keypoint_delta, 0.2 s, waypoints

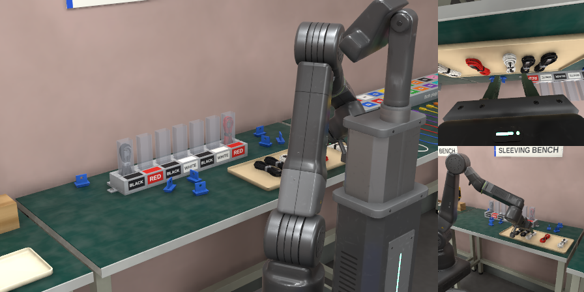R 258 671 1750, -46 64 61, -79 2 -61, 46. Base. Camera 739, 0 35 94, 100 1 0

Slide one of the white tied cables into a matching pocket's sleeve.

R507505502502502499500500501
